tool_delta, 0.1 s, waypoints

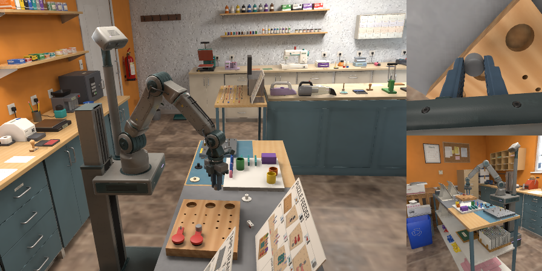R 30 705 1283, -1 100 0, 64 0 -77, 24. Base. Camera 814, -1 34 94, 100 4 0

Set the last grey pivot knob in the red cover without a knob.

R427520500500499502490 B500500500
